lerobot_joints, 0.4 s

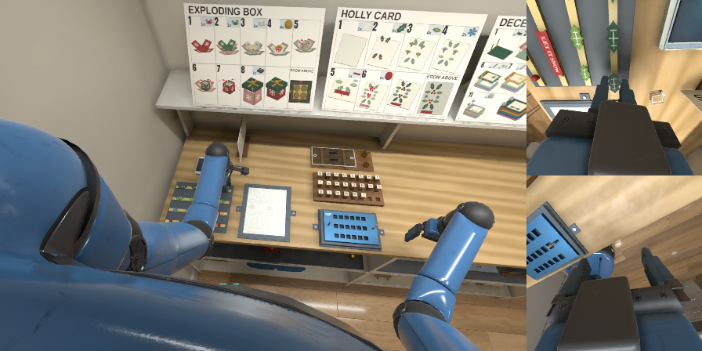R joints 19 18 79 0 -97 -19, 521 -367 117, 0 0 -100, 0 -100 0, 94. L joints 19 14 71 0 -85 77, 492 359 40, 0 0 -100, 99 11 0, 23. Torso joints 814. Base. Head 23 58. Camera 94 27 919, 49 21 -85, 39 -92 0
{"right_j1.pos": 19.0, "right_j2.pos": 17.9, "right_j3.pos": 79.1, "right_j4.pos": 0.0, "right_j5.pos": -97.1, "right_j6.pos": -19.0, "right_grip.pos": 100, "left_j1.pos": 19.2, "left_j2.pos": 14.0, "left_j3.pos": 70.9, "left_j4.pos": -0.1, "left_j5.pos": -85.0, "left_j6.pos": 77.1, "left_grip.pos": 24, "t1.pos": 813.6, "forward.pos": 0.0, "left.pos": 0.0, "turn_left.pos": 0.0, "pan.pos": 22.8, "tilt.pos": 57.9}

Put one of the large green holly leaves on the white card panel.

{"right_j1.pos": 19.0, "right_j2.pos": 17.9, "right_j3.pos": 79.1, "right_j4.pos": 0.0, "right_j5.pos": -97.1, "right_j6.pos": -19.0, "right_grip.pos": 100, "left_j1.pos": 13.0, "left_j2.pos": 13.9, "left_j3.pos": 73.1, "left_j4.pos": 0.2, "left_j5.pos": -87.0, "left_j6.pos": 99.8, "left_grip.pos": 0, "t1.pos": 813.6, "forward.pos": -0.1, "left.pos": 0.0, "turn_left.pos": 0.0, "pan.pos": 22.8, "tilt.pos": 57.9}
